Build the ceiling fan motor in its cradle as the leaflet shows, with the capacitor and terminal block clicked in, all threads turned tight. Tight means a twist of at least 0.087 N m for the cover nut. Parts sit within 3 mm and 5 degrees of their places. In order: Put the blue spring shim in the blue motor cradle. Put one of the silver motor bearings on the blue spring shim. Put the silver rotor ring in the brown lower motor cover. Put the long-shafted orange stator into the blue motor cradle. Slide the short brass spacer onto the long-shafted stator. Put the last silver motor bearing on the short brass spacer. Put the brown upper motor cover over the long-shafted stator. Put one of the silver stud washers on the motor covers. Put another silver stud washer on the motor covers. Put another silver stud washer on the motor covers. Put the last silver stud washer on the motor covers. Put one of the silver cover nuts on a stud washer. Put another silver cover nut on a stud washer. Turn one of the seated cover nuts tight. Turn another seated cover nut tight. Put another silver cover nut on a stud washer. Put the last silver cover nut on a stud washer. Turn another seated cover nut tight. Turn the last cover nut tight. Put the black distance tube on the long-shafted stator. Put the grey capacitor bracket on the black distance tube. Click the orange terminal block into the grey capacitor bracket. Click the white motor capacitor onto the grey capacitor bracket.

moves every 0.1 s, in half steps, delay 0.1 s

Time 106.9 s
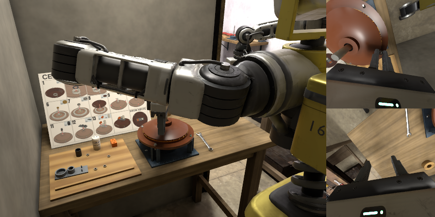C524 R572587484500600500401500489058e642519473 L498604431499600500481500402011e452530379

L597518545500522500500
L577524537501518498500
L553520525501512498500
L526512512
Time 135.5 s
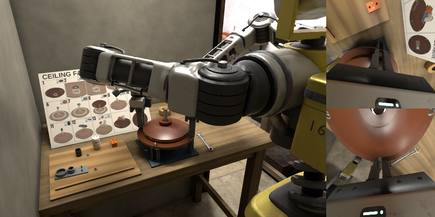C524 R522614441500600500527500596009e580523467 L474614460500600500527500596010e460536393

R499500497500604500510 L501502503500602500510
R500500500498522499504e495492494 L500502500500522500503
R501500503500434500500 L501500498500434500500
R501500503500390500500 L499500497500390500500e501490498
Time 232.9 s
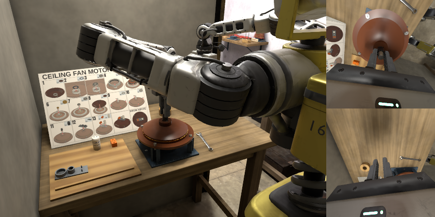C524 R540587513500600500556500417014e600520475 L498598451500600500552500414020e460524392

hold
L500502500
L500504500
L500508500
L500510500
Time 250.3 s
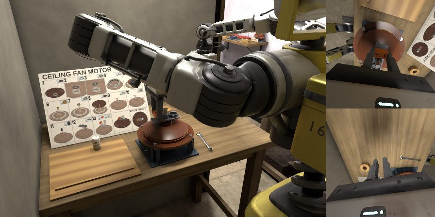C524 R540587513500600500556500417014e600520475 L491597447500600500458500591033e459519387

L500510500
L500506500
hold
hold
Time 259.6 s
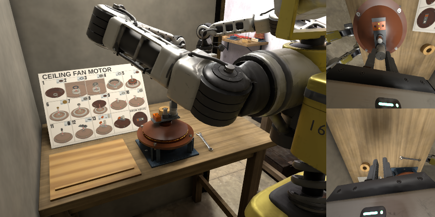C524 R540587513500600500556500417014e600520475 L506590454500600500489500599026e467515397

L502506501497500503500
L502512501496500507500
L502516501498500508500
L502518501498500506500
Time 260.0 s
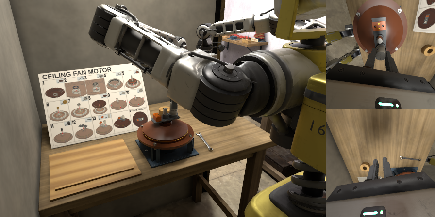C524 R540587513500600500556500417014e600520475 L506592454498600499489501599026e468515398

L502522501
L502528501
L500528500
L500528500
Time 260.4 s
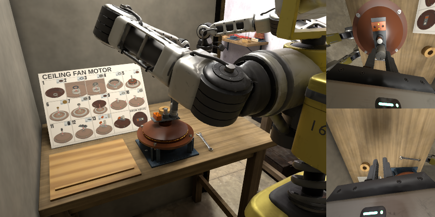C524 R540587512500600500556500417014e600520475 L506593454494600498488501599026e470515400

hold
hold
L498518499502502494500
L496508499502502492500
L496500499503500490500
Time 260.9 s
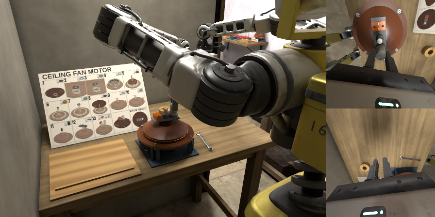C524 R540587512500600500556500417014e600520475 L506593454496600498489501599026e469515400

L496494499502500492500
L498494499502500494500
hold
hold
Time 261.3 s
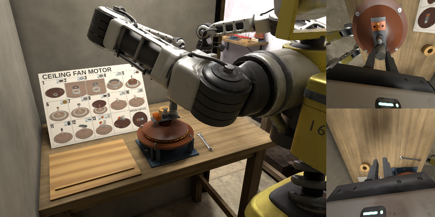C524 R540587513500600500556500417014e600520475 L506592454500600500489500599026e467516397

hold
L501500498500500500512
hold
L500500500
hold
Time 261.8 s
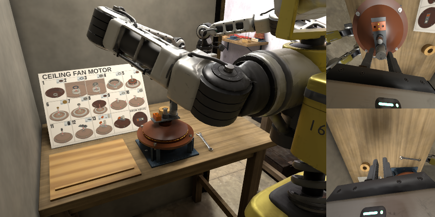C524 R540587513500600500556500417014e600520475 L506592454501600500489500599038e466516397

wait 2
L500476500
L498450499500500500503
L489432496
L474432488500500500507
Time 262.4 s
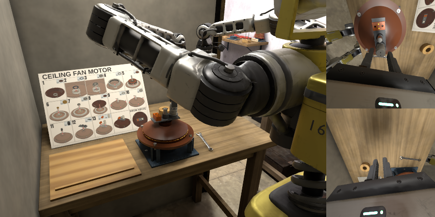C524 R540587513500600500556500417014e600520475 L505587454500600500489500599041e466513396

L448442477
L424456468500500500508
L413464462e467492433
L415466463499500502504
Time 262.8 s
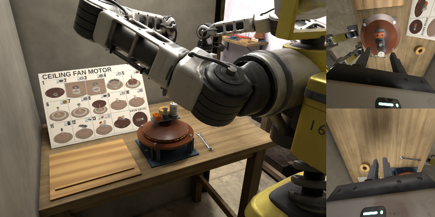C524 R540587513500600500556500417014e600520475 L495574450501600500489500599056e462510386

L432472470
L452480479
L476490490
hold
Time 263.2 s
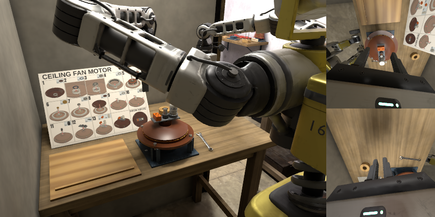C524 R540587513500600500556500417014e600520475 L480568443500600500489500599060e457509374

L500500500
hold
hold
hold
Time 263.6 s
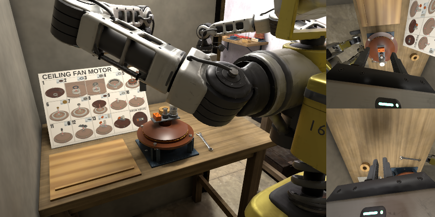C524 R540587513500600500556500417014e600520475 L479568443500600500489500599060e457509374

hold
hold
hold
hold
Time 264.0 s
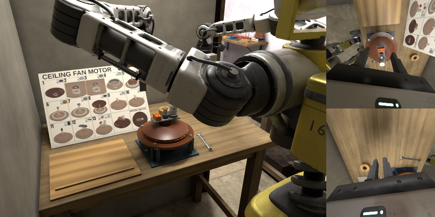C524 R540587513500600500556500417014e600520475 L479568443500600500489500599060e457509374

done
